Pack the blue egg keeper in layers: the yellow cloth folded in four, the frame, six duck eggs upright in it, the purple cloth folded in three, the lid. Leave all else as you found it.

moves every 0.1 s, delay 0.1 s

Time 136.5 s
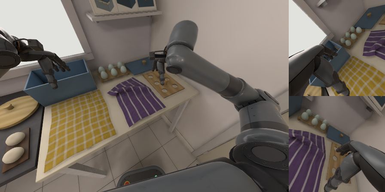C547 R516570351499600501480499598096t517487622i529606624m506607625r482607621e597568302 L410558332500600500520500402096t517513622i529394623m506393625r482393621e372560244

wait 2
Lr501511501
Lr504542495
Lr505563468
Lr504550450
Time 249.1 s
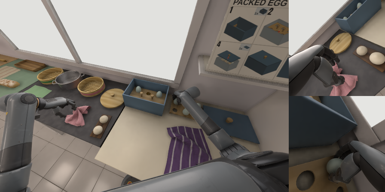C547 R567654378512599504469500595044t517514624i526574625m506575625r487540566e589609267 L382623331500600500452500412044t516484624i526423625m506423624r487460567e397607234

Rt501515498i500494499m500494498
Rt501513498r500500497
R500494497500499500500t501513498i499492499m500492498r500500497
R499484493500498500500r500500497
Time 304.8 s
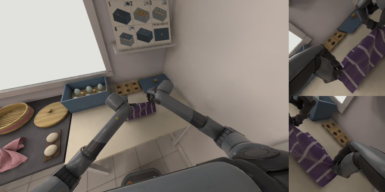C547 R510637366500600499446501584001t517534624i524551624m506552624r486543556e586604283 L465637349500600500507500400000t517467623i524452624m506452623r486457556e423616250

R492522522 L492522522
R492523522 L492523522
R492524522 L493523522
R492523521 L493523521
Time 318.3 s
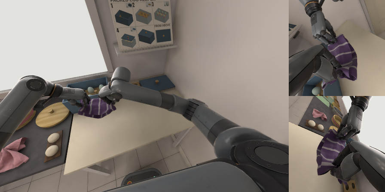C547 R447608339499599511401497515002t517527623i523545623m506545624r486543556e553590312 L412608333499599510407503462000t516467624i524450625m506450624r486457556e377583239

L497503505 B555502536
B559502538
L499500500 B559502539
R500499499 B555502536
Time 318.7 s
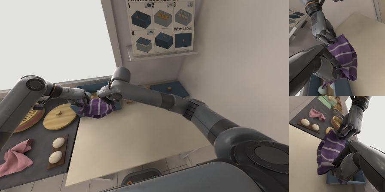C547 R448609338499600510401498515002t517527623i523545623m506545624r486543556e554589309 L412609333499600510407503462000t516467624i524450625m506450624r486457556e378583236

B548502531
B537501523
B524501514
R502498497 L502498497 B510500505
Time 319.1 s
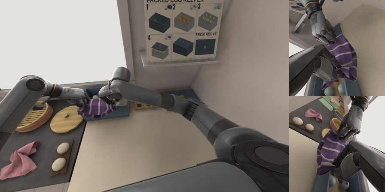C548 R448609338499600510401498515002t517527623i523545623m506545624r486543556e554589308 L412610332499600509407503462000t516467624i524450625m506450624r486457556e378583236

R503497496
hold
hold
hold
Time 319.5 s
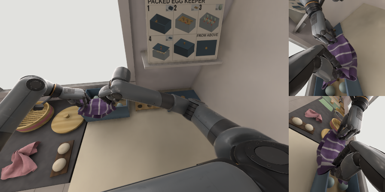C547 R448608339499599510401497515002t517527623i523545623m506545624r486543556e553589311 L412609333499599510407503462000t516467624i524450625m506450624r486457556e377583238

hold
hold
hold
hold
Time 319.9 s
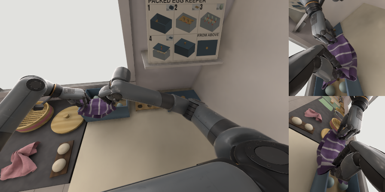C547 R448609339499599510401497515002t517527623i523545623m506545624r486543556e554589310 L412609333499600510407503462000t516467624i524450625m506450624r486457556e378583237

hold
hold
R498501512501500500500 L498501512501500500500
R496502525 L496502525
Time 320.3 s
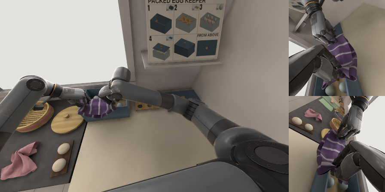C547 R447609341499599511401497515002t517527623i523545623m506545624r486543556e553589310 L412609335499599510407503462000t516467624i524450625m506450624r486457556e378583239

R495503534502500500500 L495503534502500500500
R494504539503499501500 L494503539503500501500
R494504540503499501500 L494503540503499501500
R494504539503500500500 L494503539503499501500
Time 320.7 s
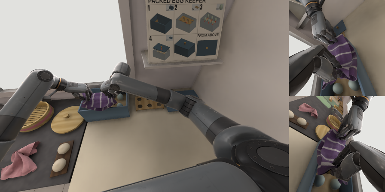C547 R445610354498599513401497514002t517527623i523545623m506545624r486543556e550586312 L410610348499599513407504462000t516467624i524450625m506450624r486457556e381583248

R494506538503500500500 L494505537504499501500
R494509534503499501500 L495509534
R496515525 L496515525502500500500
R498520514 L498520515502500500500
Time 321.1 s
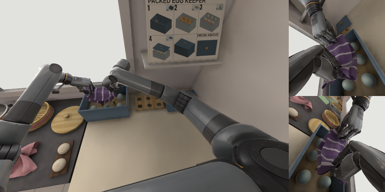C547 R443613370498599517401496514002t517527623i523545623m506545624r486543556e543581314 L407613364498599516408505462000t516467624i524450625m506450624r486457556e387582262

R500523505 L499522506
R500524500501500500500 L500523500
R500524499 L500524499
R500524500 L500525500
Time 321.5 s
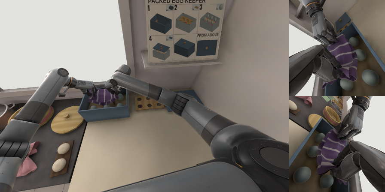C547 R443625373498598518401496514002t517527623i523545623m506545624r486543556e540584313 L407625367498598518408505462000t516467624i524450625m506450624r486457556e390585264

R500524500 L500524500
R500521500 L500521500
R500512499 L500512499
hold
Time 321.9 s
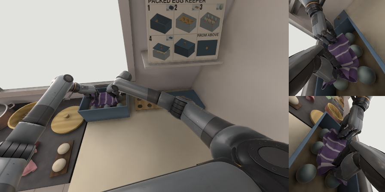C547 R443633373498598518401496514002t517527623i523545623m506545624r486543556e539587311 L407633366498598518408505462000t516467624i524450625m506450624r486457556e392588264

hold
hold
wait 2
R502500500t501510498i500498499m500499498r500500501 Lt502487496i500505498m500503498r500500501
Rt500503499i501510502m500511501r500499505 L499500500t501498498i501493501m500492500r500502504
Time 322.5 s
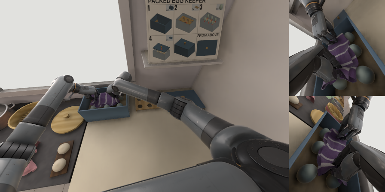C547 R443633372498598518401496514002t517527623i523546623m506545624r486543556e540587311 L407633366498598518408505462000t516467624i524450625m506450624r486457557e392588264

R503499501t500495500i502522502m500524502r500498508 L498500500t501510500i502483502m500482501r500501505
R503499501t500492501i502525502m500525502r500500507 L497500500t501515500i502481500m500478500r500502507
R503500500i502517499m500518500r500499505 Li501485500r500501507
R502500500i501512499r500499503 L498499499t500507500i501490499m500491500
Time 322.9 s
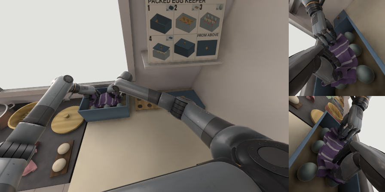C547 R444633373498598518401496514029t517522624i525566626m506569625r487541564e541587311 L406633366498598518408505462028t517477624i525433626m506431624r487459563e392588264

R502500500r500499502 L498499499
R502499500 L497500499
R502499500i500501500 L497499500
R502499500 L498498500
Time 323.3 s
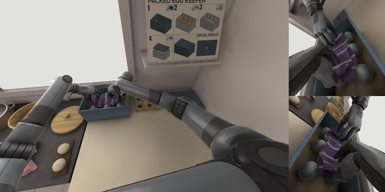C547 R445633373498598518401496514039t517519624i526574625m506574625r487540566e541587311 L405633366498598518408505462039t517481623i526426625m506425624r487459567e391587264

R503498500 L498498500
R503496500 L498497500
R502494500 L498493500
R501491500 L499491499
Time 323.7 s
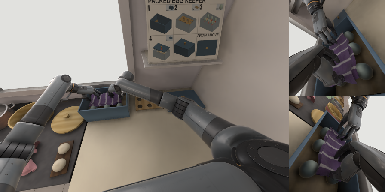C547 R446632373498598518401495514039t517519624i526574625m506574625r487540566e542587311 L404632366498598518408505462039t517481623i526426625m506425624r487459567e391587264

R504484499500501500500 L499489499
R509480497500502501500 L499489498500499500500
R522483492501503502500 L498488497500498500500
R536490487502505502500 L497489496499498500500
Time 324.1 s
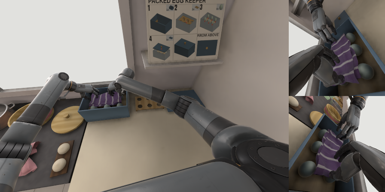C547 R449625372497598518401494516039t517519624i526575625m506574625r487540566e549588311 L403628366498598518408505461039t517481623i526426625m506425624r487459567e390586263

R545495483502507503500 L494491493499496499500
R550497482502507503500 L491494490499494499500
R551498481502507503500 L487496487498493499500
R550498481502508503500 L486496487498493499500
